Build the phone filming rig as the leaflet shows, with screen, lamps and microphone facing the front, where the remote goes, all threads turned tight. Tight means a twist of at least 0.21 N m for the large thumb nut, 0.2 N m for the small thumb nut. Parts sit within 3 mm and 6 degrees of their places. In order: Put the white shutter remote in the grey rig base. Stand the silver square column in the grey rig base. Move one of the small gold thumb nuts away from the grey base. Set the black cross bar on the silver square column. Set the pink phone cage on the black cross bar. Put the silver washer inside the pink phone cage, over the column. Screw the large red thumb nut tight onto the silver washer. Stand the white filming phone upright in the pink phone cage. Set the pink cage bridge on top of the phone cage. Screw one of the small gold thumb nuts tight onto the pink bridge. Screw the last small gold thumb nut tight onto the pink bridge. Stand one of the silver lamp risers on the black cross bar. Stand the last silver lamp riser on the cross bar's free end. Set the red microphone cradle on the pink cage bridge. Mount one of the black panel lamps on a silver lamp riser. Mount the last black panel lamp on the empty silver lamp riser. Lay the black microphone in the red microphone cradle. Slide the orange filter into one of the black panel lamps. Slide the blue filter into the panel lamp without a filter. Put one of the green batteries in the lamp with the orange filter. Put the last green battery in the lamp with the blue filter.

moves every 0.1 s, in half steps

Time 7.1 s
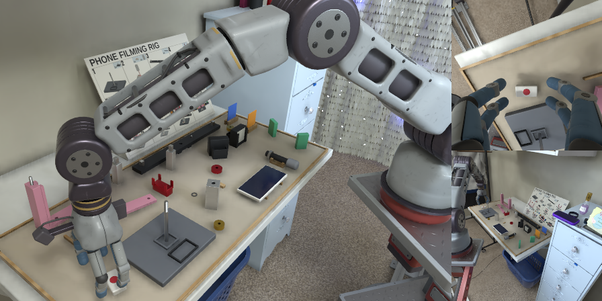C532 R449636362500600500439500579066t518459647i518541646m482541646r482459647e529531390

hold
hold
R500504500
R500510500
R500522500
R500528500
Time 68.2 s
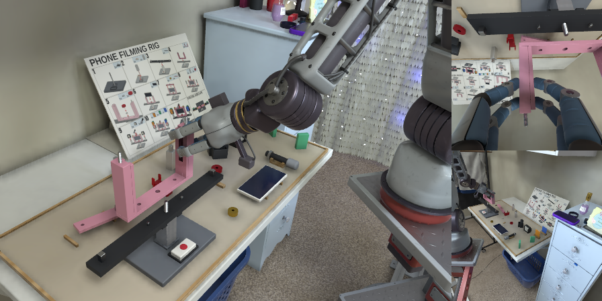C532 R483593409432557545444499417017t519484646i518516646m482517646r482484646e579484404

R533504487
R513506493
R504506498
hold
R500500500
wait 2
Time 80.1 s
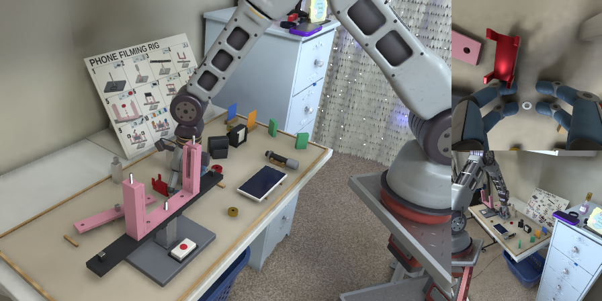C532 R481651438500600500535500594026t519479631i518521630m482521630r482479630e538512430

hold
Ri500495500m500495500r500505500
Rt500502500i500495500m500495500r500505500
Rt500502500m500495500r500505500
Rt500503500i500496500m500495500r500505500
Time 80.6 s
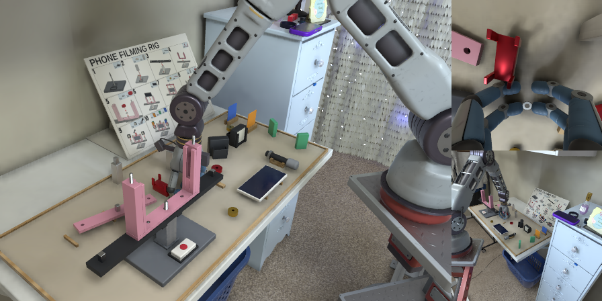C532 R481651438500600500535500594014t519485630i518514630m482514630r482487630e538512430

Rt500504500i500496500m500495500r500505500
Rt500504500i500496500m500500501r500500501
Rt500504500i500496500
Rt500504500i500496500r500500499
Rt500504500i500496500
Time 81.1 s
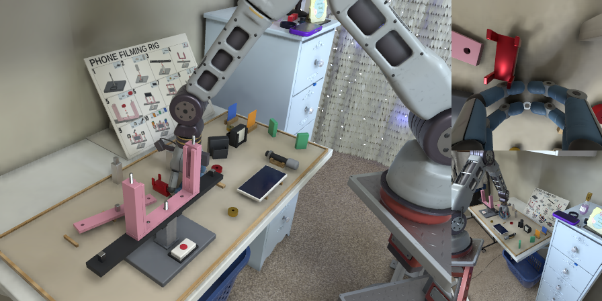C532 R481651438500600500535500594002t519491630i518508630m482513631r482487631e538512430

Rt500504500i500496500
Rt500504500
Rt500500499i500499499m500498499r500502499
Rt500501498i500496497m500495497r500505498
Ri500495497m500494497
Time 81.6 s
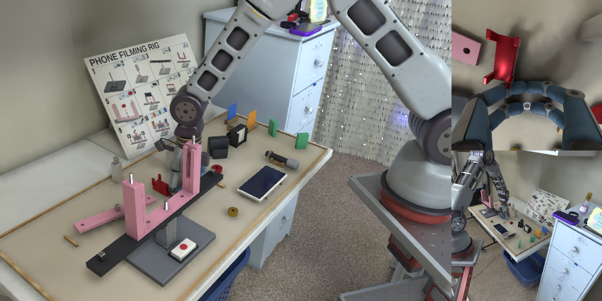C532 R481651438500600500535500594000t519493630i518506630m482513630r482487630e538512430

hold
hold
R500500500
R500498500
R500494500
R500488500
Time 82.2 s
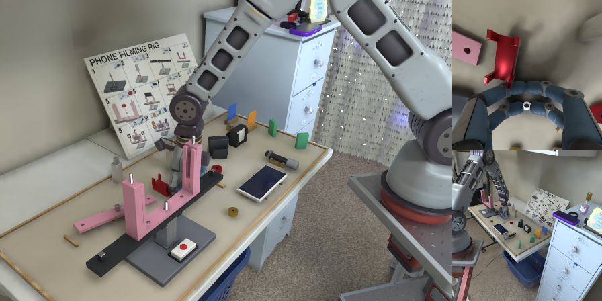C532 R481650438500600500535500594000t519493630i518505629m482512630r482487631e538512430

R500476500t500501500i500499500m500497499r500503499
R500466500r500503498
R500448498500496500500
R500432494500490500500t500501499
R499410488500482500500
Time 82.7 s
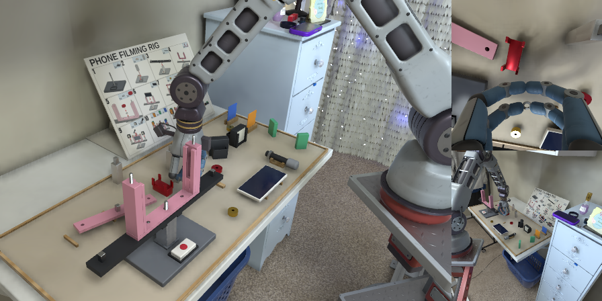C532 R481638437499600500531500595000t519493630i518506630m482512631r482487630e543506429

R497396484500474500500
R498384478500464500500
R498380474500456500500
R498384470500450500500
R497392468500444498500
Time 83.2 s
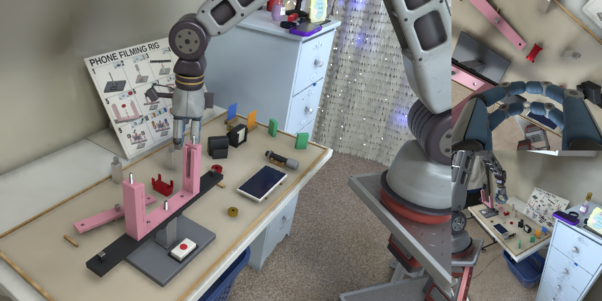C532 R481609431499600500495500600000t519492630i518506630m482512631r482487630e558494425

R495404461500436498500
R495416458500428498500
R498434454500422500500
R496450452500418500500
R496466450500416500500
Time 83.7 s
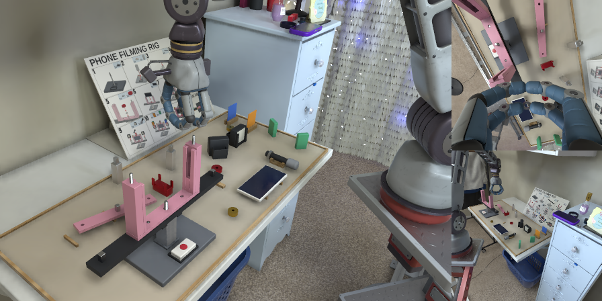C532 R480591419499600501435499576000t519492630i518506630m482512631r482487630e566489420

R496474450500414500500
R498486450498414498500
R496494450498414498500
R496498450500414500500
R496498450500414500500
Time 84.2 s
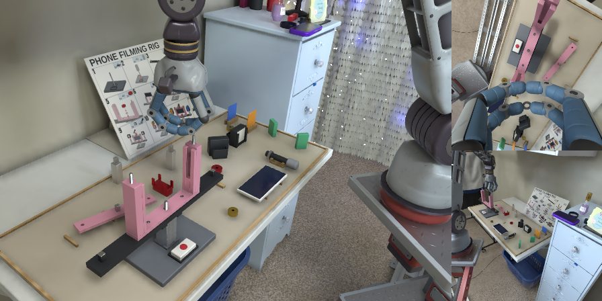C532 R479588408499600500402499519000t519492630i518506630m482512631r482487630e566489415

R496504452500414500500
R496512450500414500500
R498522450500414500500
R496536450500416500500
R495554456498424500500
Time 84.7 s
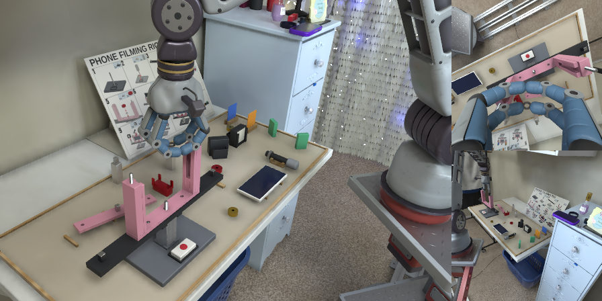C532 R478594394499600501419500441000t519492630i518506630m482512631r482487630e563491410

R497568462498434500500
R500582472500452500500
R500586480500468500500
R499578492500482500500
R500566498
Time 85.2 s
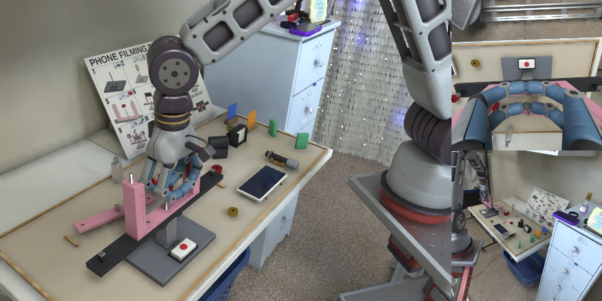C532 R478613389500600500443500418000t519492630i518506630m482512631r482487630e555497406

R500546500
R500530500
R500514500
hold
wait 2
R500504500
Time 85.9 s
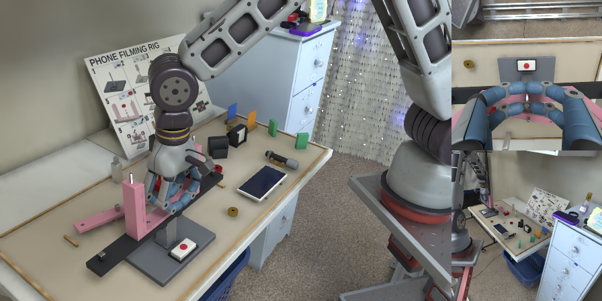C532 R478619389499600500443500418000t519492630i518506630m482512631r482487630e552499405

R500508500
R500514500
R500516500
R500520500
R500520500
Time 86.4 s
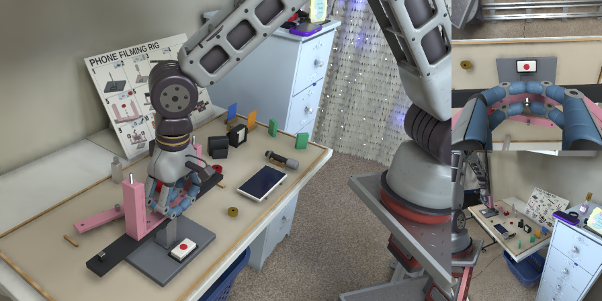C532 R478622389500600500443500418000t519492630i518506630m482512631r482487630e550501405

R500518500
R500512500
R500508500
hold
hold
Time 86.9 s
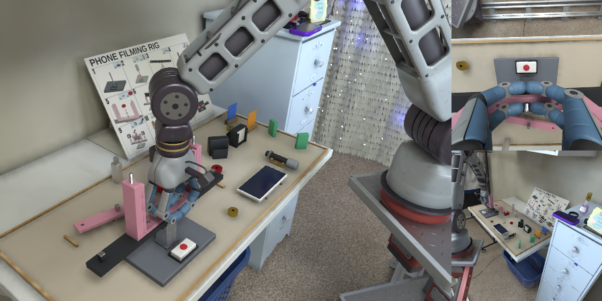C532 R478625389499600500443500418000t519492630i518506630m482512630r482487630e549502404

hold
Rt500498500i500502499m500499499r500501499
Rt500493501i500508500m500503500r500498500
Rt500490501i500512501m500506500r500495500
Rm500506501r500494501
Rm500506501r500495501
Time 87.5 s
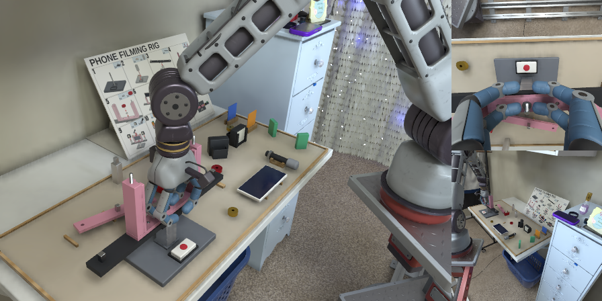C532 R478625389499600500443500418018t519483631i518517631m482517630r482483630e549502404

Rm500505501r500496501
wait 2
Rr500498501
Rm500501501
hold
Rr500499501
Rm500500501
R500498500
R500492500
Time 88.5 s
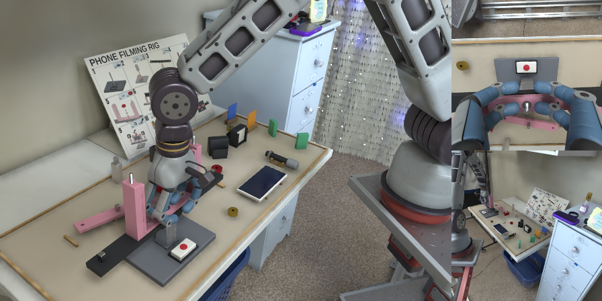C532 R478624389499600500443500418020t519482631i518518631m482520631r482480631e549502404

R500478500r500500501
R500460500m500499500r500501500
R500438500
R498416498r500501499
R500402498
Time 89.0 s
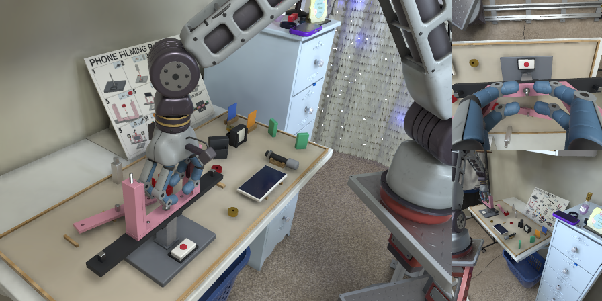C532 R478610388499600500443500418020t519482631i518518631m482519631r482481631e555497406

R500396500
R500400500
R498410500
R500430500
R500452500
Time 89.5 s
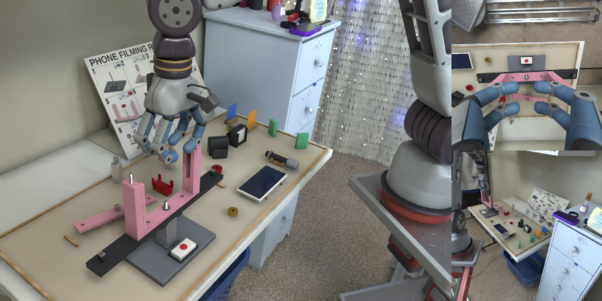C532 R478588389499600500443500418020t519482631i518518631m482519631r482481631e564491408

R500474500
hold
hold
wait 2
Rt500499500i500501500
Rt500493506i500507506m500506506r500494506
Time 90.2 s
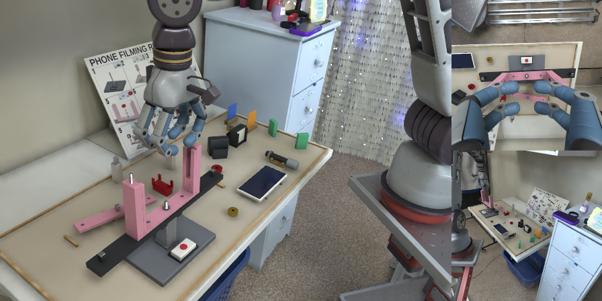C532 R478586389499600500443500418022t519481631i518519631m482519631r482481631e565491408

Rt500478514i500523515m500523515r500477515
Rt500460516i500542516m500542516r500458516
Rt500456508i500546508m500546508r500454508
Rt500470501
Rt500484498i500515498m500515498r500485498
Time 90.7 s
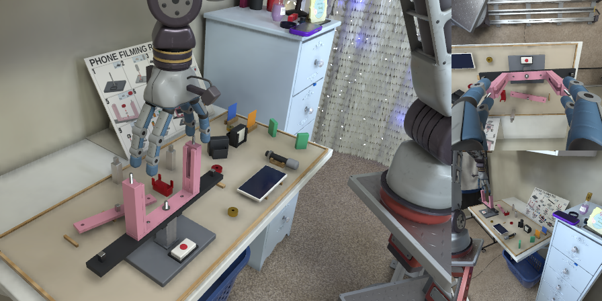C532 R478586389499600500443500418125t519430647i518571647m482571647r482429647e565491408

Ri500505499
Rr500498500
hold
R500500502t500505500i500498500m500498500r500503500
R501498508500496500500t500509500i500495500m500494500r500506500
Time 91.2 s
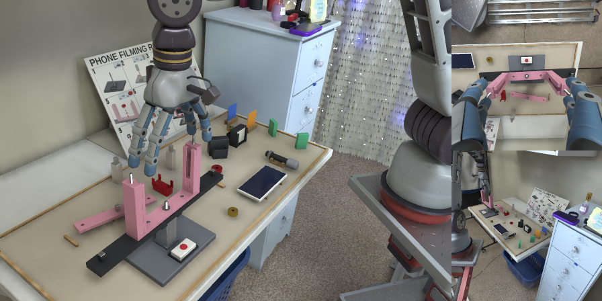C532 R478586389499600500443500418126t519429647i518572647m482573647r482428647e565491408

R505494516500490500500t500511500i500492500m500492500r500509500
R511492535500478498500t500510500i500491500m500491500r500510500
R516492557500464498500t500507500i500490500m500490500r500510500
R524492584502450498500t500506500i500490500m500490500r500510500
R528492602502438498500t500504500i500489500m500490500r500510500
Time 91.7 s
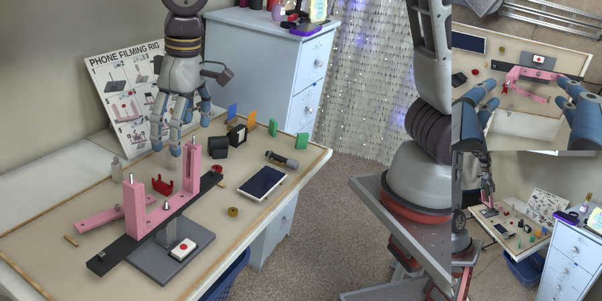C532 R482584402500600501469501405098t519443647i518557647m482557647r482444647e568488412

R533498615502432496500t500505500i500489500m500490500r500511500
R533504619502428496500t500506500i500489500m500490500r500511500
R533518613502432496500t500507500i500489500m500490500r500511500
R530534603502436496500t500507500i500489500m500490500r500511500
R525558590502444496500t500508500i500489500m500489500r500512500
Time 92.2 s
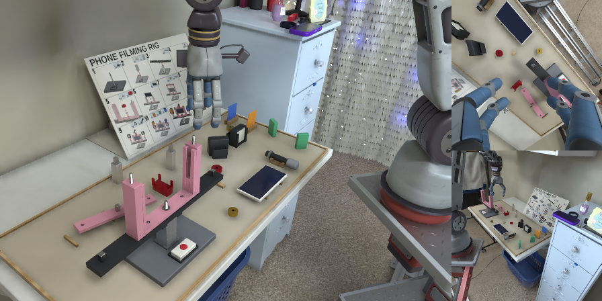C532 R490589430502600503526502404071t519453647i518540647m482542647r482461647e574485422

R524576582502450496500t500508500i500489500m500489500r500512500
R520594574502456496500t500508500i500489500m500489500r500512500
R521604568502458496500t500508500i500488500m500489500r500511500
R519610564502460496500t500510500i500494500m500494500r500505500
R519610564502462498500t500510500i500495500m500494500r500504500
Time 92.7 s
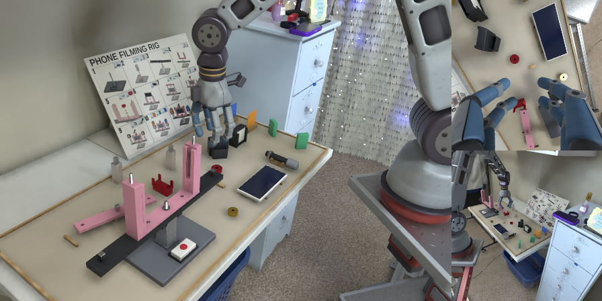C532 R495611447504600505558502418045t519465647i518526647m482528647r482475647e565490430

R517606562502464498500t500511500m500495500
R517602560500464498500t500502500i500494499m500494499r500505499
R516592551500468498500t500505498i500490497m500489497r500509497
R513578543500474498500t500503500i500500499m500500499r500499500
R508556527502484498500i500503501r500497501
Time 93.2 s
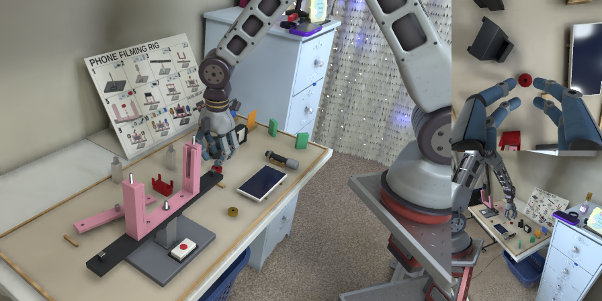C532 R499637462505600506580500440027t519476646i518519645m482520646r482480646e553500439

R505538516502490500500
R503520508m500502501
R502512504500498500500i500501500r500499500
hold
hold
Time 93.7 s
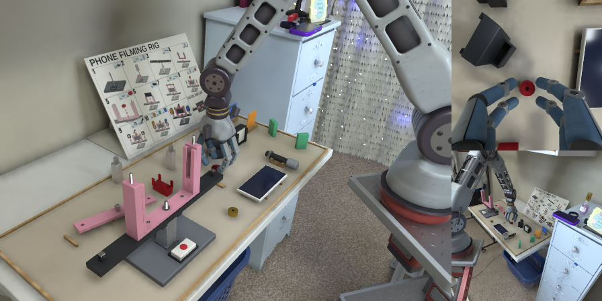C532 R499641463505600507581500442030t519477647i518523647m482523647r482477647e550503441

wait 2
R500504498
R500510498
R500518500
R500524500
R500522500
